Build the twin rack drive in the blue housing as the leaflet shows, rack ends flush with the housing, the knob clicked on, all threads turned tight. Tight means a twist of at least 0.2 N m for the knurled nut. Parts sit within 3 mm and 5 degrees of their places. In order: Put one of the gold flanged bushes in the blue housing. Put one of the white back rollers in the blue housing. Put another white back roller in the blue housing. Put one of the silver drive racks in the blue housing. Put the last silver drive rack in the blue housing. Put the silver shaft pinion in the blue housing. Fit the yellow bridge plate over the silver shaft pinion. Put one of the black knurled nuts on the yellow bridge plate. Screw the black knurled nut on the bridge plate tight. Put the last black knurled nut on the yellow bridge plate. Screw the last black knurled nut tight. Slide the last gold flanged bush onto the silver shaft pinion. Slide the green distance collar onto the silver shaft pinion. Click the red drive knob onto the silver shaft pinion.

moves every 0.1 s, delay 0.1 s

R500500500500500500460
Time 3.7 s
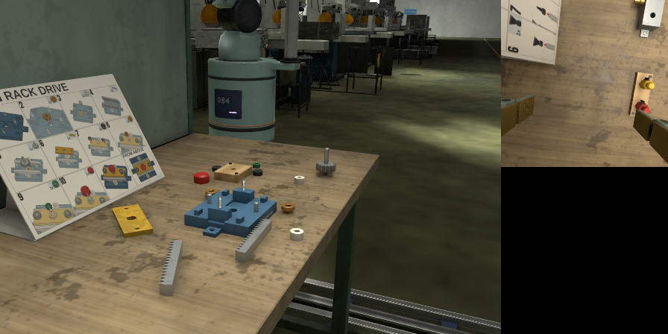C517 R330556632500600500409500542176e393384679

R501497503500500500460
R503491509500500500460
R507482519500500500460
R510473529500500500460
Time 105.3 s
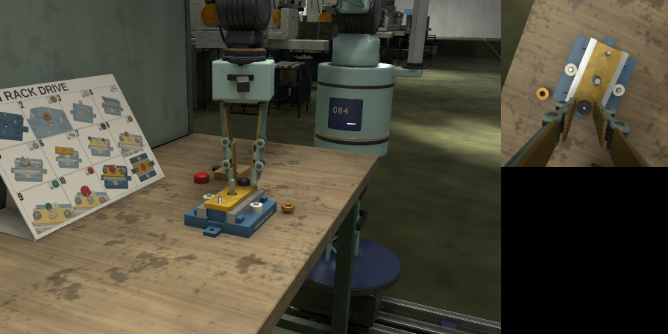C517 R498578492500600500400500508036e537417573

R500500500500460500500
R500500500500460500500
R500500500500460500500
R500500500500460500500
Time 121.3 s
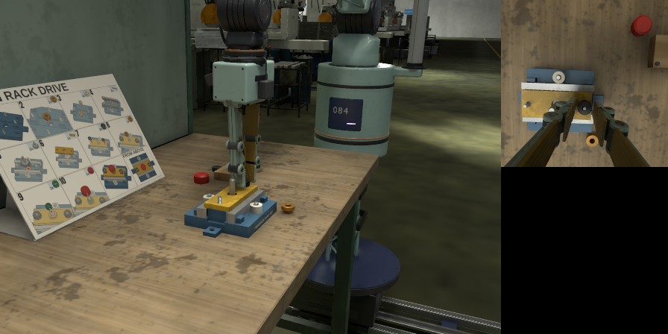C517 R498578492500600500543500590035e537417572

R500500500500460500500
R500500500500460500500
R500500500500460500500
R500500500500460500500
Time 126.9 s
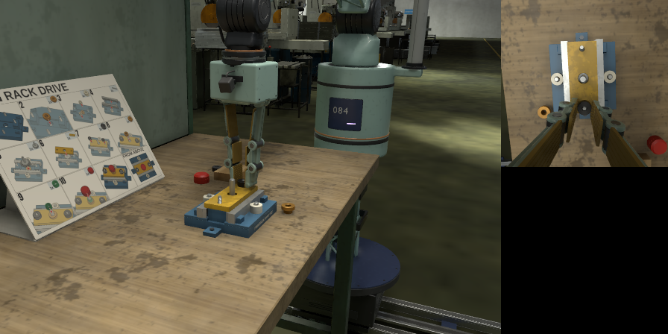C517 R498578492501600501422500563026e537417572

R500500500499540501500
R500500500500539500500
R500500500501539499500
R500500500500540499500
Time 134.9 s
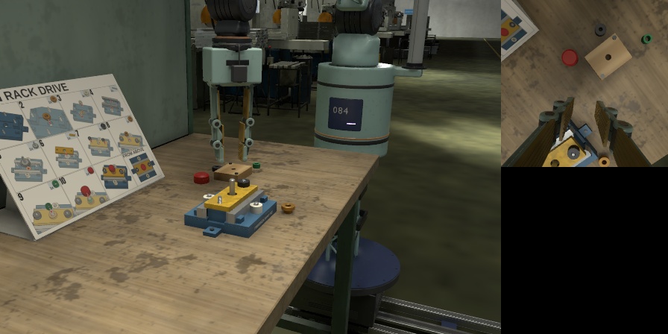C517 R489573523500600498592501540043e531400587

R483508561502471500500
R483509561502471500500
R483511558502470500500
R487515546502471500500
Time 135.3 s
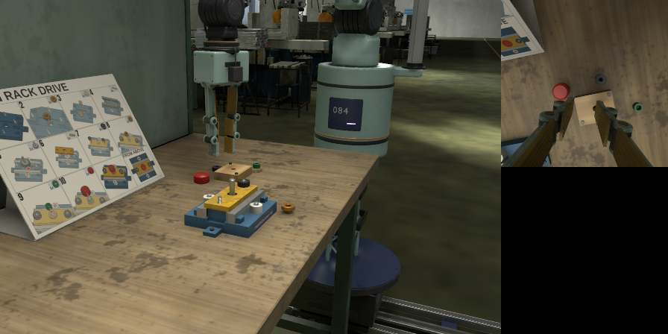C517 R482577549500600498565502576043e522393599

R491518532503474500500
R495518516503480500500
R498514506502487500500
R500507500
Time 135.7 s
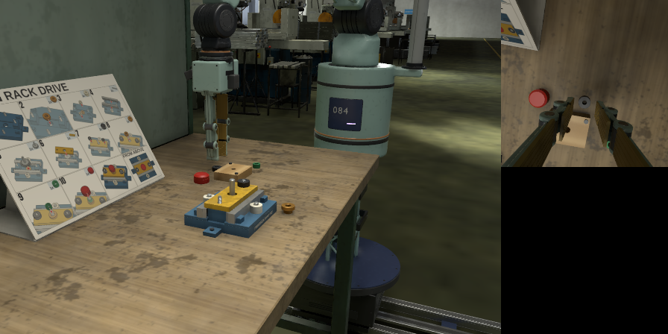C517 R479584561501600499535501594043e515395604

R500503499501499501500
hold
hold
R500504500
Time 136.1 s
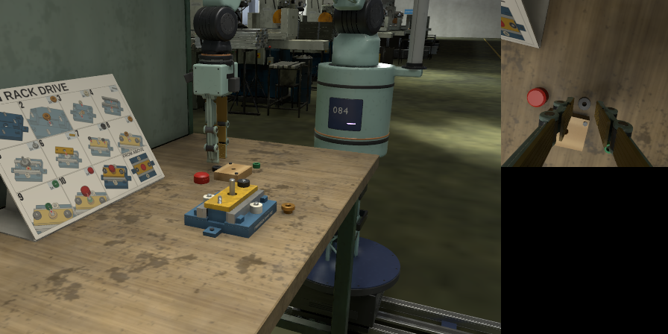C517 R479585561500600500533500594043e515396603

R500509500
R500514500
R500514500
R500510500
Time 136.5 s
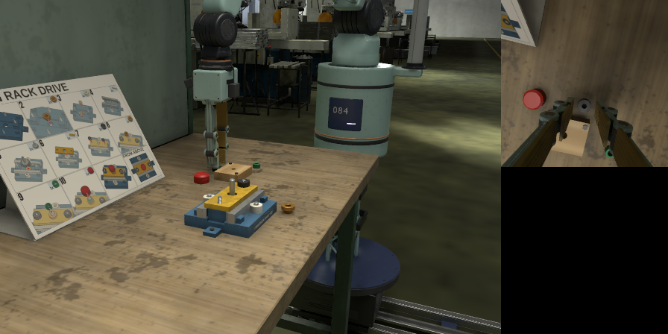C517 R479590561500600500533500594043e513399601

R500507500
hold
R500501499
hold
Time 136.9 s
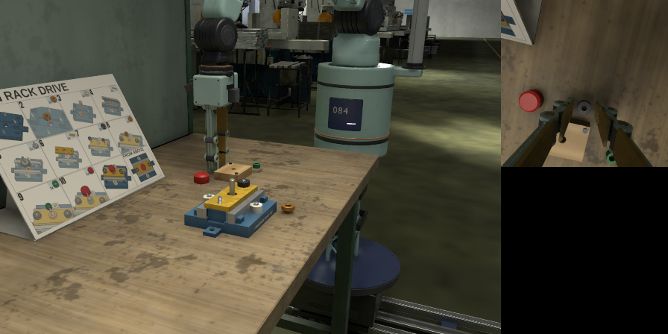C517 R479592561500600500533500594043e512401600

R500500500
R500500500500500500473
hold
R500500500
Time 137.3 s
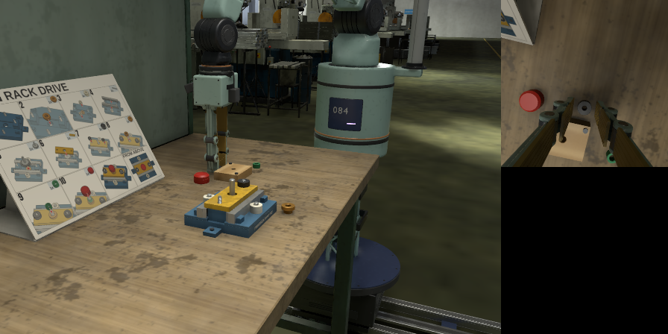C517 R479592561500600500533500594042e512401600

hold
hold
hold
hold
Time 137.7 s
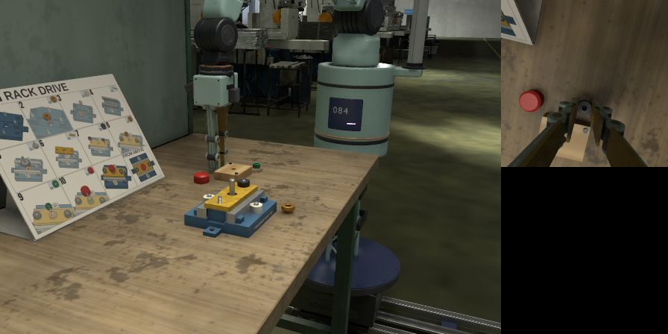C517 R479592561500600500533500594025e512401600

hold
R500496500
R500492500
R500485500
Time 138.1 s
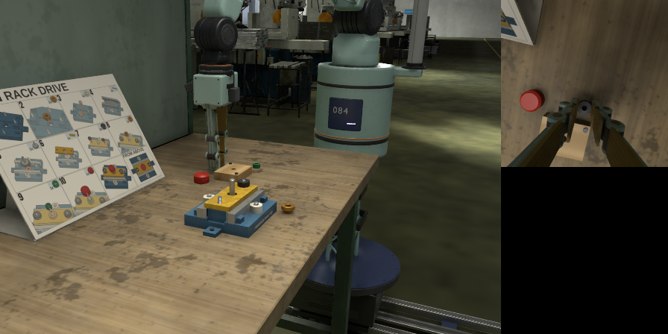C517 R478591561500600500533500594025e513401600

R500480499500499500500
R501478493501494499500
R502480485501488499500
R502485477501477500500
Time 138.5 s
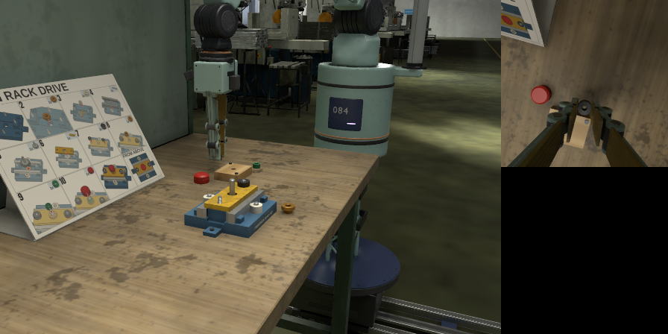C517 R479583559500600500527500596025e515395603

R502488474500468500500
R502491473499464500500
R502494473499463500500
R502494472499463500500
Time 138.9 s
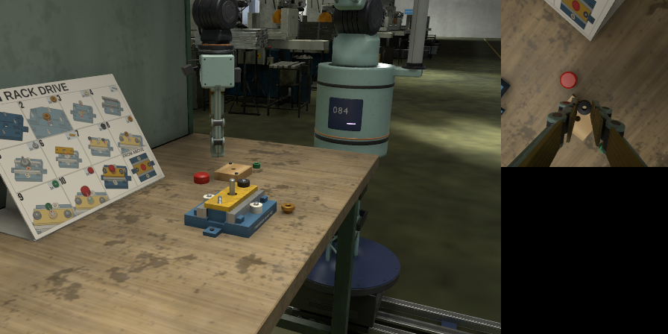C517 R480578548500600501480499598025e520395600

R502494471499463500500
R503495472499463500500
R503495473499463500500
R502494472499464500500
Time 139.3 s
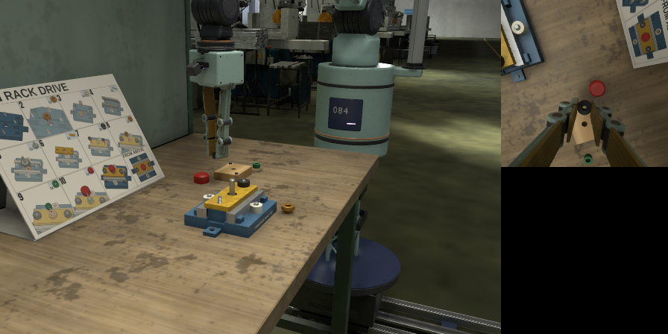C517 R481575536500600501430499572025e523398595

R502494471499464500500
R502495472499463500500
R503495473499463500500
R503494472499463500500
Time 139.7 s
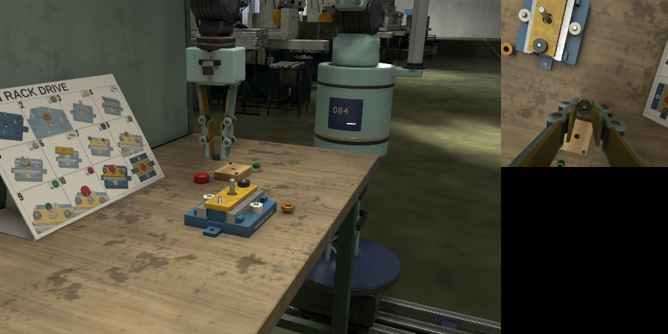C517 R481573524500600501403500524025e525401590

R503494472499463500500
R502495472499463500500
R502495472499464500500
R502494472498464500500
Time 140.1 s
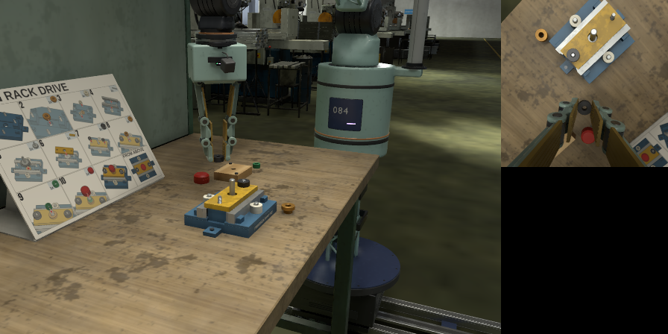C517 R482570512500600501405501469025e528405585

R502494472498463500500
R502494472499463500500
R502496472499463500500
R503495472499463500500
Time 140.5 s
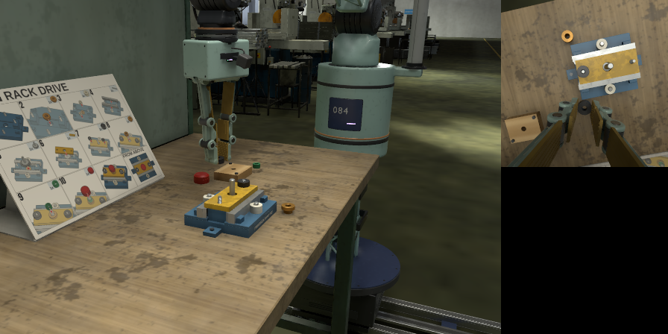C517 R483568500500600501436501423025e530410580

R503494472498463500500
R502495472499464500500
R502497472499464500500
R503499471499463500500
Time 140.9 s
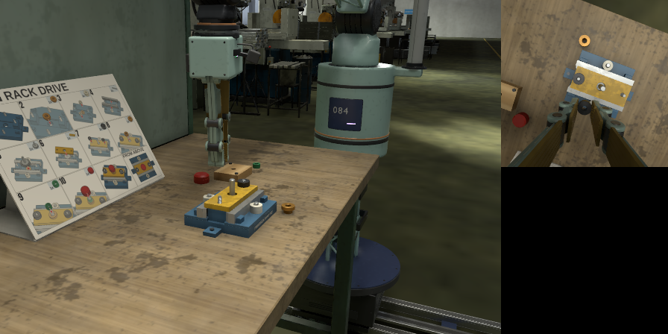C517 R484565488500600501486502401025e531417575

R503502471498463500500
R502503471498463500500
R502505472498463500500
R502508474499464500500
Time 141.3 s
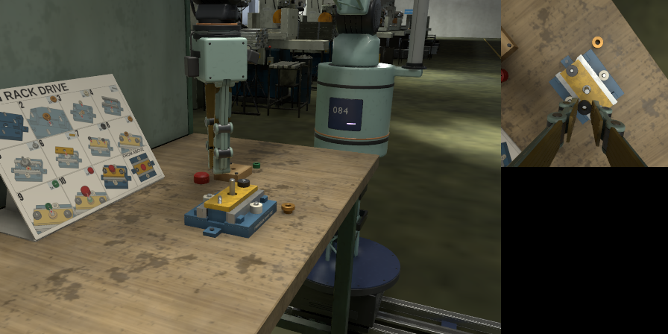C517 R485566475501600501541501409025e533427569

R502511476499467500500
R502514483498476500500
R501514491498485500500
R500511497498493501500
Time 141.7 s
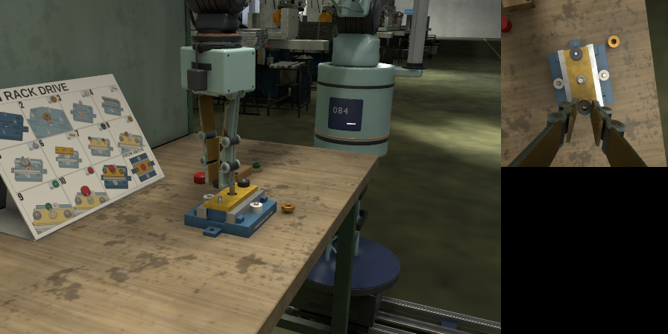C517 R486571467501600501575500434025e533439563

R499506499
R500503500
R500501501
hold
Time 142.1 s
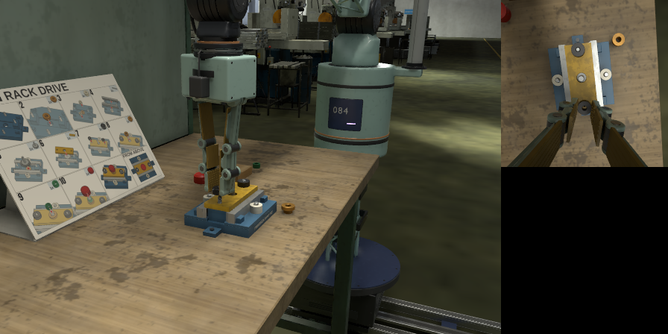C517 R486573466500600500578500437025e533440563

hold
hold
R500501500
R500503500
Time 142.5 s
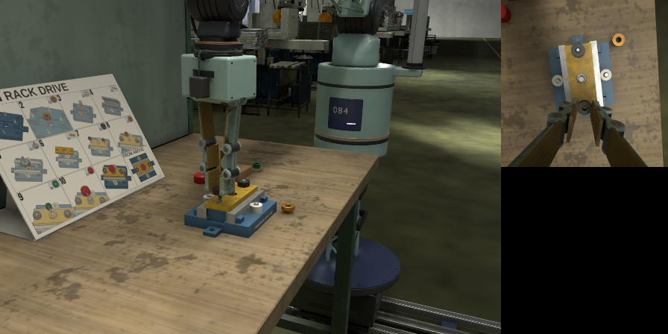C517 R486573466500600500578500437025e533440563

R500504500
R500504500
R500504500
R500505500
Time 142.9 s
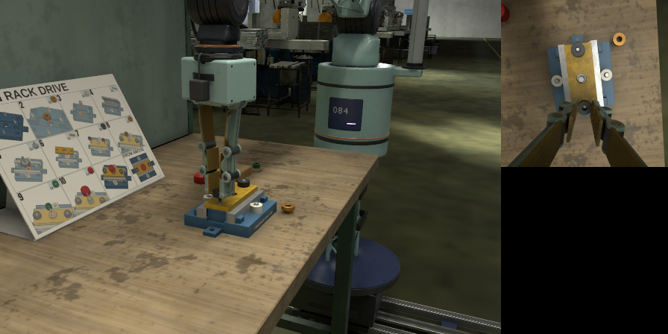C517 R486575466500600500578500437025e533441563

R500505500
R500504500
R500504500
R500504500
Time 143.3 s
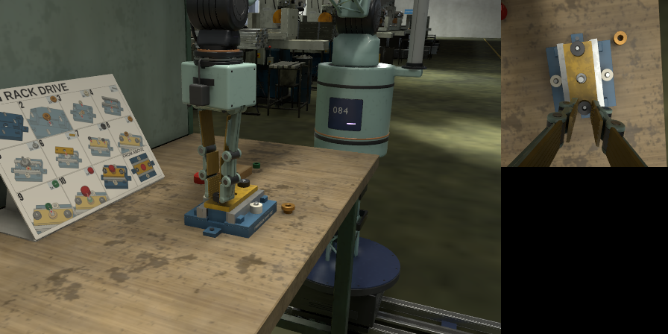C517 R486577466500600500578500437026e533442562

R500500500
hold
hold
hold
